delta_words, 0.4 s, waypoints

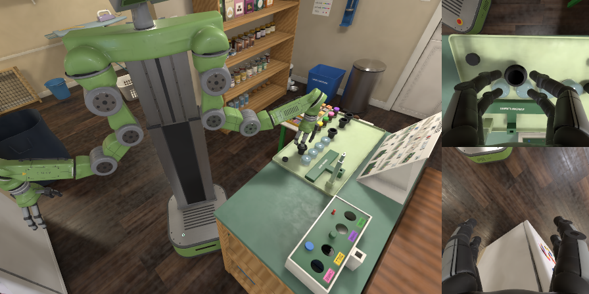R -787 746 459, 0 100 0, 13 0 -99, 126, tips 18 -74 147, 18 74 147, -18 74 147, -18 -74 147. L 374 765 810, 0 100 0, 74 0 67, 46, tips 19 31 146, 18 -31 147, -18 -31 147, -18 30 147. Base. Camera 853, -5 69 72, 100 8 0

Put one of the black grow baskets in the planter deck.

R right 0m500500500r500500500 L down 28 close 1i500500500m500500500r500500500 B500500500
